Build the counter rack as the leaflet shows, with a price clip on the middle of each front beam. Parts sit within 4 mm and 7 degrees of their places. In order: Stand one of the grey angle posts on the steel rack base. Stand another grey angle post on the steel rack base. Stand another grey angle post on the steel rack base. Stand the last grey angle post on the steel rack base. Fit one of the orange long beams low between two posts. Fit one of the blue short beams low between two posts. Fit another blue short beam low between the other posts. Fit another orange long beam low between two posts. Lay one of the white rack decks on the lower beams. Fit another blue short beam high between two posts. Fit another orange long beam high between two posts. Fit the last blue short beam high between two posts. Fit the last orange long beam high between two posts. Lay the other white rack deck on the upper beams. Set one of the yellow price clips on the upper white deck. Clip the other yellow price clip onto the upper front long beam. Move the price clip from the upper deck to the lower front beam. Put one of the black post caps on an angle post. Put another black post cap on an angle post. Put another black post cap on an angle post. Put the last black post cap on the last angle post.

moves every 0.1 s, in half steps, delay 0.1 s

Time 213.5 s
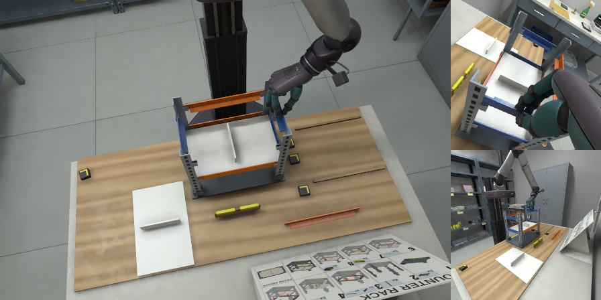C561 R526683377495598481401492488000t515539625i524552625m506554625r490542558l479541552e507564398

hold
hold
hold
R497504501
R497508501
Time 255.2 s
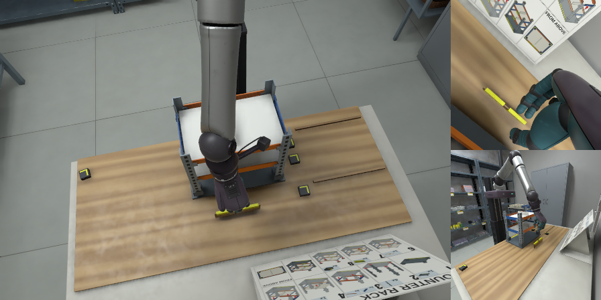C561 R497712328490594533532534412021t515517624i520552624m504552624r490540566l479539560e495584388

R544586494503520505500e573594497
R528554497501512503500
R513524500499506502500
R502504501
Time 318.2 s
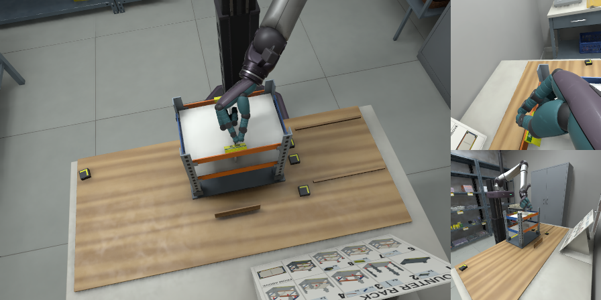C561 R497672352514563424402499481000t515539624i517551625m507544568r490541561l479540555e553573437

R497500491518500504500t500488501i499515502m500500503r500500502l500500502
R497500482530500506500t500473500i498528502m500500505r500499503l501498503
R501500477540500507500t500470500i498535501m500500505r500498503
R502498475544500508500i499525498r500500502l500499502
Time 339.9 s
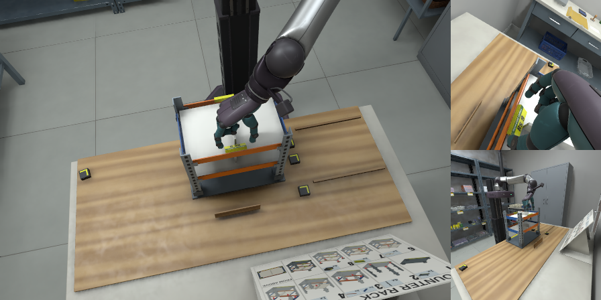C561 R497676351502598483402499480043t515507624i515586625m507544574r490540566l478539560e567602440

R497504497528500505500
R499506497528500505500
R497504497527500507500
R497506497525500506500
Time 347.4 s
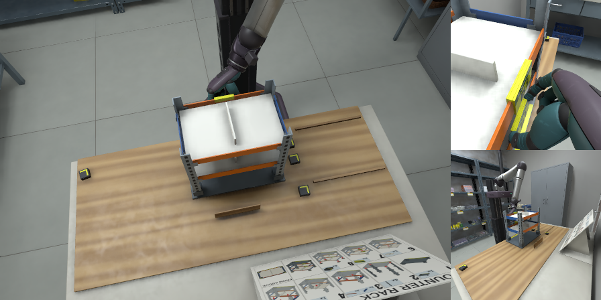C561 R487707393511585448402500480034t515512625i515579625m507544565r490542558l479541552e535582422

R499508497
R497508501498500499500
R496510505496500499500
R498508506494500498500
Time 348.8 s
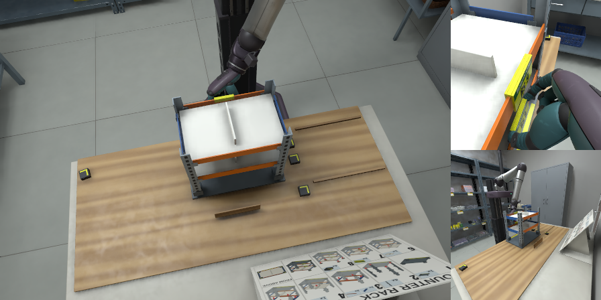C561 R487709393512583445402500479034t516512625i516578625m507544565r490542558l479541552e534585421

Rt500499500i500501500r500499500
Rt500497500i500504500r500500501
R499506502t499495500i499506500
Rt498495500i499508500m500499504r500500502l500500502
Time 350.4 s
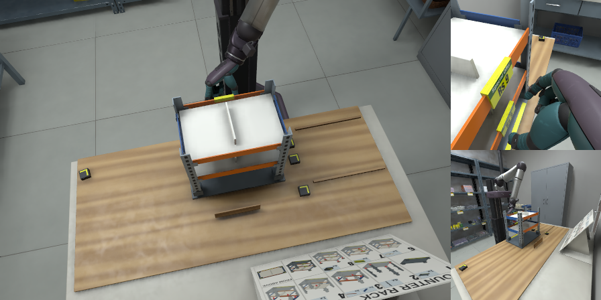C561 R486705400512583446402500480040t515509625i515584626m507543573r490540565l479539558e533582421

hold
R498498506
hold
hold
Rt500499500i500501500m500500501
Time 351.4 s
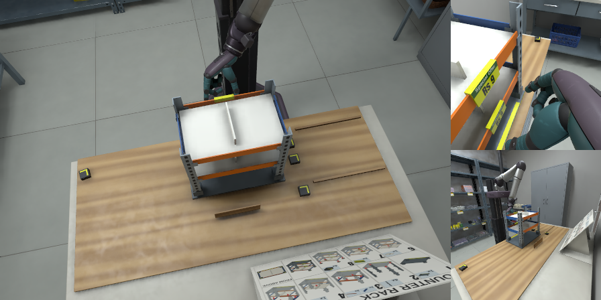C561 R485703404512583446402501480073t516496625i520601626m505566617r490540566l478539559e532581422

Rm501522502
Rm501513499
hold
R516502508502494501500t500512501i500488501m500488500e521504507
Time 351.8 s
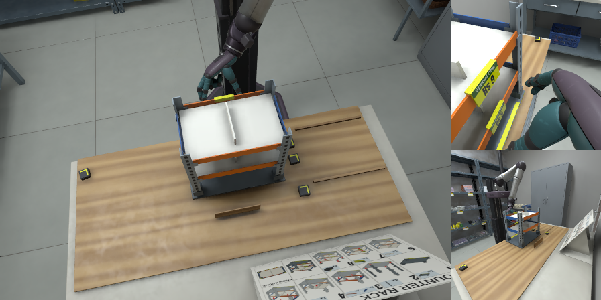C561 R485703404512583446402501480096t515488623i523606624m506601625r490540566l478539559e532581422

R549508518505486504500t500516501m500488500
R583514528509478505500t500515501i500487500m500489500
R607516534513472506500t500512500i500489500m500488500
R618518538515470505500t499513500i500488500m500488500
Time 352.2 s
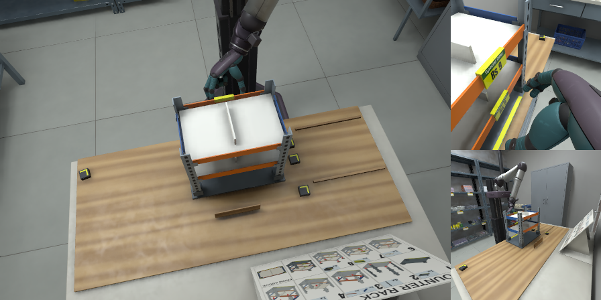C561 R494705407515585450404499471073t516504624i523592625m506592625r490540566l478539559e542583425

R620520538515468505500t500513500i500488500m500488500
R621522534515466507500t500501500i501500500m500499500e583496555
R623522529516464508500t500504500i500498500m500497500r500500499l501500499e580496563
R623524522516462510500t500502500i500495500m500496500r500501500l501500500
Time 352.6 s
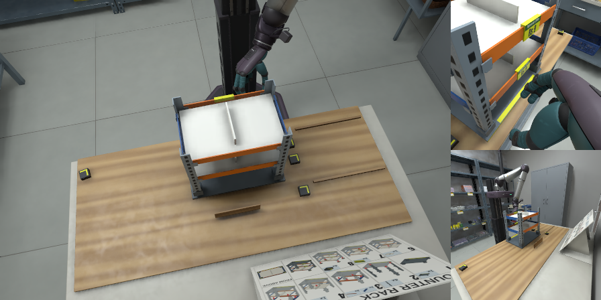C561 R516709414520590461412499453052t515514625i524582625m506580626r490540566l478539559e556582435

R620524513517460512500i500495500r500501500
R613524504517458512500t500502500i500495500r500500501l500500501
R606524493517458512500t500504499i500499499m500498499r500500499l500500499
R593524481515458513500t500499500i500499500m500499500r500499500l500500501
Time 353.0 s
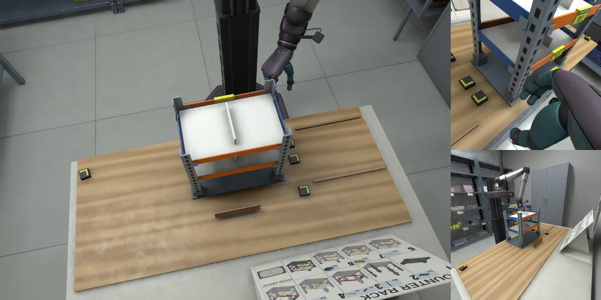C561 R535713416521594474424499435044t515517625i524577625m506576626r490541566l479539559e565581443

R582526469512458515500t500501500l500500501
R570526454511458516500t500499500r500500501l500500501
R558526441511460516500i500499500
R544524426511460518500
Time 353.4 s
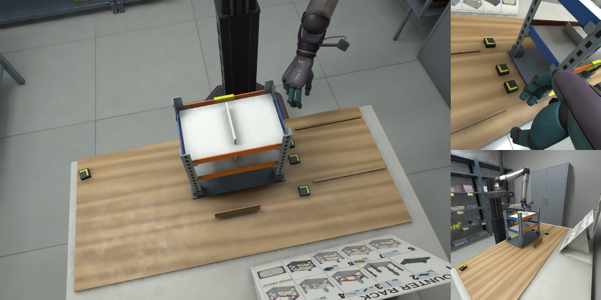C561 R550718412517598487443499418042t515518624i524576625m506575625r490540566l479539560e570583449

R531524413509460518500
R520526403507458517500
R510526394507458517500
R499524384506460519500
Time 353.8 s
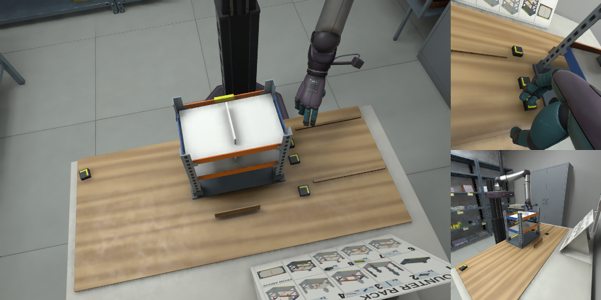C561 R557723395507600497467499405042t515518624i524575625m506575625r490540567l479539560e570589446

R491522377504460518500
R483522374503462518500
R475522373501464517500
R470520376499466516500
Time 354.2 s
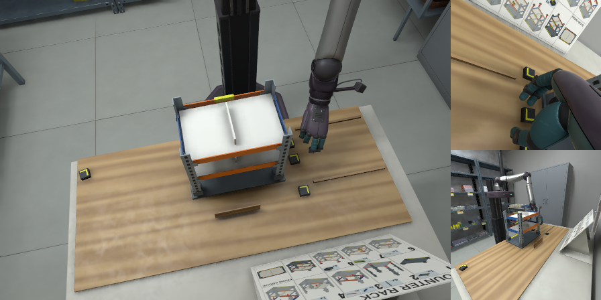C561 R556727377497600501488500401042t515518624i524575625m506575625r490540567l479539560e567596441

R468520375497468514500
R469518384497470514500
R472516396498474512500
R479510425499480510500
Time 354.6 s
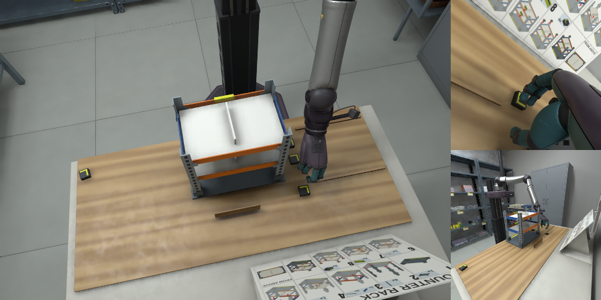C561 R551731355487599499508500400042t515518624i524575625m506575625r490540567l479539560e557606431

R487504458
R494500485
hold
hold
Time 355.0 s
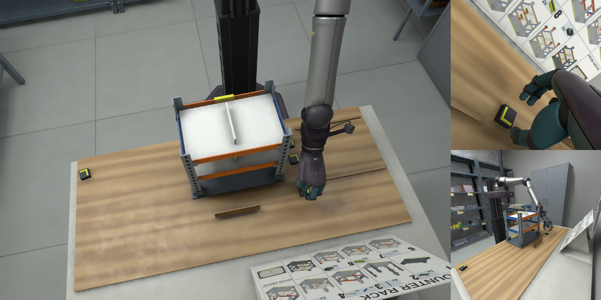C561 R548733344482598498517501401042t515518624i524575625m506575625r490540567l479539560e552612427

R499520504499500497500
R499542504
R499556504
R499550502
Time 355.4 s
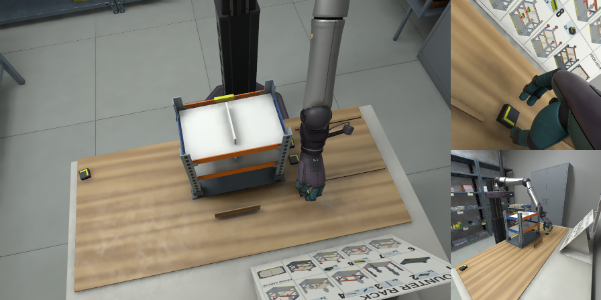C561 R548736345483598497517500401042t515518624i524575625m506575625r490540567l479539560e551615427

R499532504
R497514503498500499500
R497502501
hold
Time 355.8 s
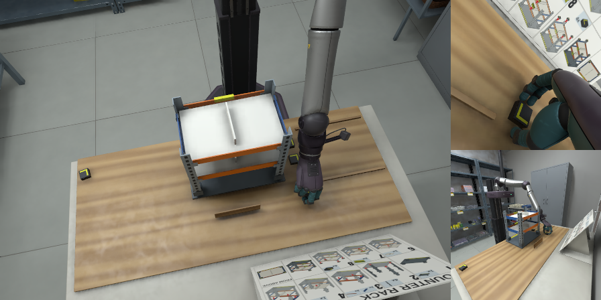C561 R548743345483598497517500401042t515518624i524575625m506575625r490540567l479539560e551622428

hold
Rt500504500i500495500m500495500
hold
Rt500504500m500495500
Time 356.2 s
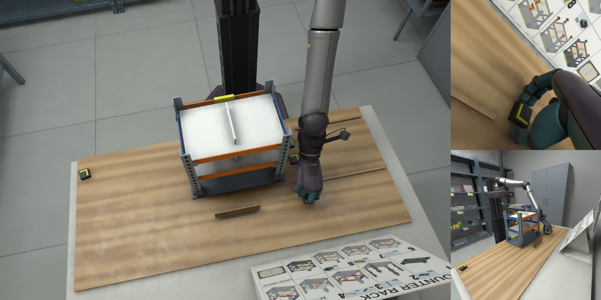C561 R548743345483599496517499401039t515520624i524574625m506572626r490540567l479539560e551622428

Rt500504500i500495500m500495500
Ri500495500m500495500
Rt500504500i500494500m500494500
Rt500499500i500493499m500499499
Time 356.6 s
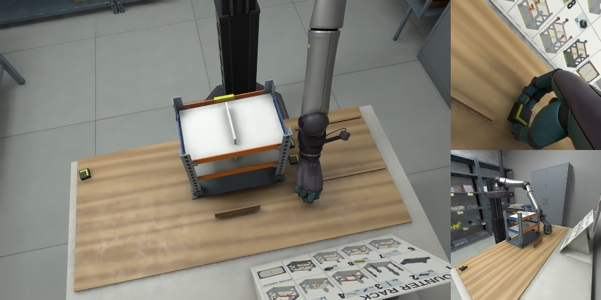C561 R548743344483599496517499401030t515523624i524570626m506567626r490540567l479539560e551622428

Ri500493499m500500499
Ri500493499
Ri500497500
Rt500506499m500498499r500500499l500500499
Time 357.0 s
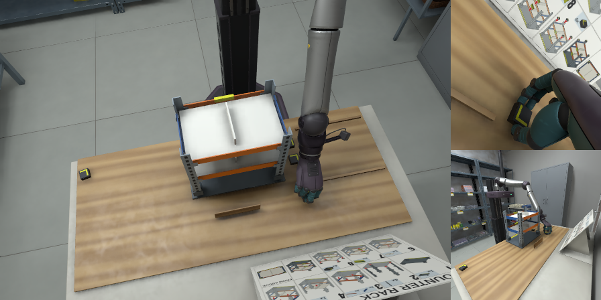C561 R548743345483599496517499401030t515522624i524566626m506567625r490540567l479539560e551622428

Rt501512498i499496499m500495499r500500497l501500497
Rt501516497i499494498m500493498
Rt501514497i499493498r500500497
R497488503t501514497i499491498m500492498r500500497l501500497
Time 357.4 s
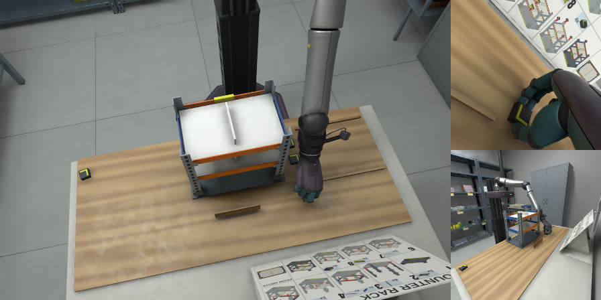C561 R548743345483599496517499401026t515525624i524566626m506566625r490540564l479539557e551622428

R497468503r500500497
R497450501t501512497i499493498m499494498r500500497
R498442499t501510498i499495498m499495498r500500497l500500498
R497454501l500500498
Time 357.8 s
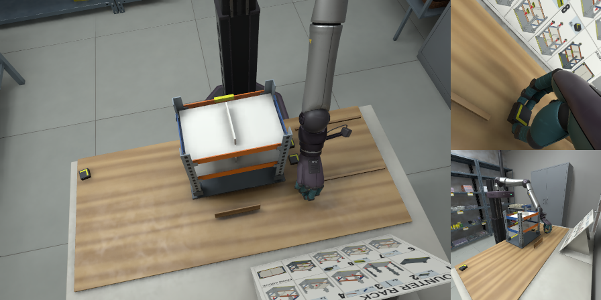C561 R548736345483598496517499401026t515524624i524565625m506565625r490540560l479539554e551615427

R497470501r500501497l500500498
R497488501l500501498
hold
hold
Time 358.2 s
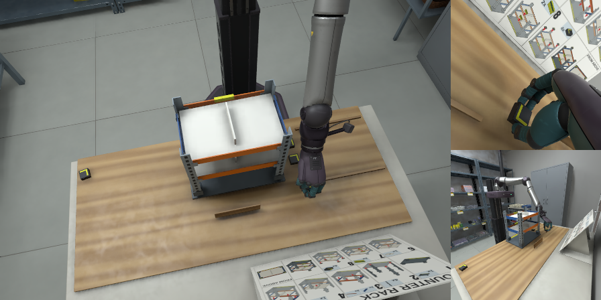C561 R548733345483598497517499401027t515524624i524566625m506565625r491540557l479540552e551612427

Rr499501499l500501499
R501480509500504500500
R505446523500512500500
R509410537500520500500r500502499l500501500
R509386547500526500500
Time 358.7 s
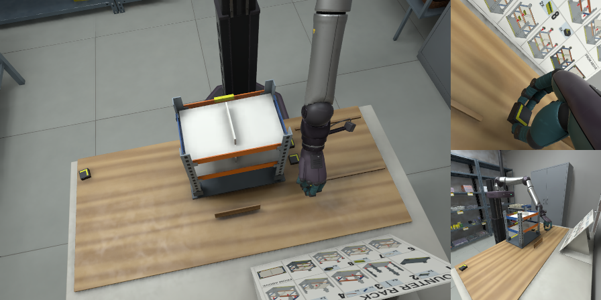C561 R549730346483598497515500401027t515524624i524566625m506565625r490541556l478541551e554609428

R509376554500528500500t500512498m500494498
R509372554500528500500t500514497i499493499
R509372554500528500500t500515496m500493497
R511372554501530503500i499493498
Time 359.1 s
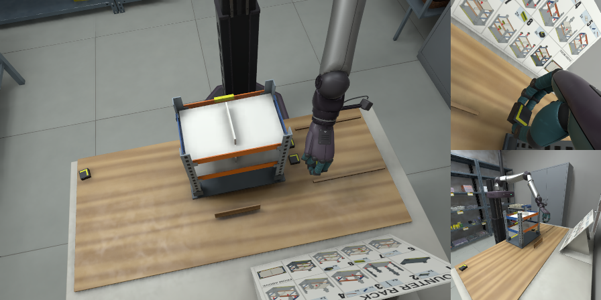C561 R551710355483599499499499400026t515524624i524566625m506565625r490543556l478542551e567593441

R511372554501530503500
R511370554501530503500t501514497
R511370554502530501500
R511372556502532501500
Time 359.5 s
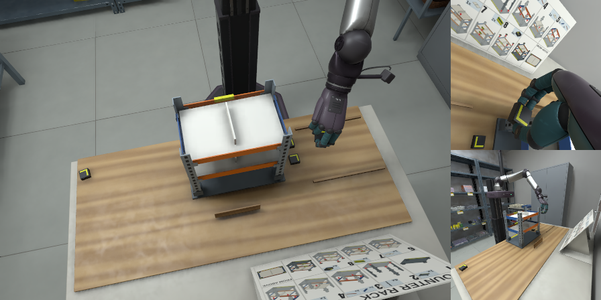C561 R553688364483598503482499402026t515524624i523565625m506565625r490543556l478542551e577583459

R507386555500536500500
R503410554499542502500
R495440547501546503500
R488468536501548503500e523542533
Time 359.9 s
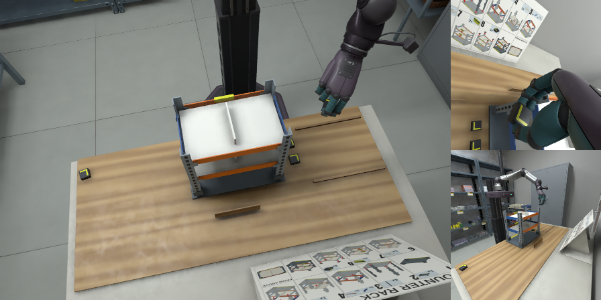C561 R555669373484599506462500408026t515524624i523565625m506565625r490543556l478542551e582578476

R478488520502548501500e516546508
R468496506502548501500
R460498493502548501500
R454498480502548501500t501511498i500496499m500495498
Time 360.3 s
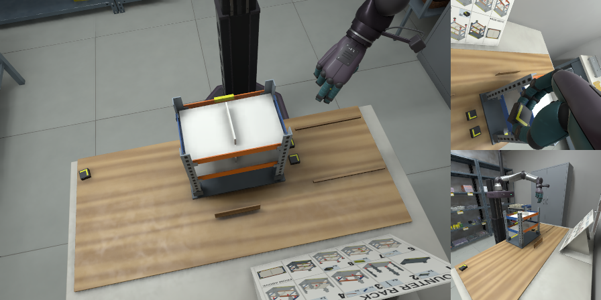C561 R553665378486598511437500422026t515524624i523565625m506565625r490543556l478542551e586585479

R448498468502548501500
R441500457502548501500
R433500448500546500500
R427500440500546500500t502513497i499495499m499494498
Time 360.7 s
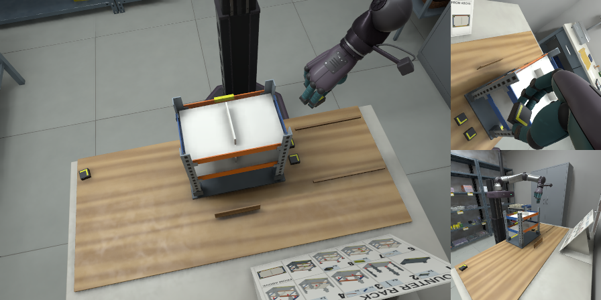C561 R543665372490598516415500447027t515524624i524565625m507565625r490543556l478542551e582592464

R427498435500546500500t502515497i499494499m499493498
R427500433500544500500
R439512444500536500500i499493498e441536413
R457534465500524500500i499492498m500492497e457542439
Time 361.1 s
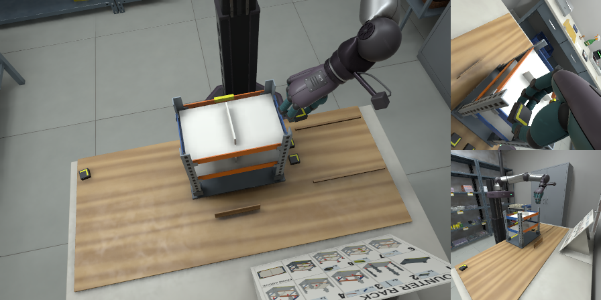C561 R533665362494598518405500469026t516525624i524566626m506565625r490543556l478542551e574595450

R478540484e476536465
R491528497t500512497i499494498m500494497e490520486
Rt500510498i499495499m500495498e496510492
hold
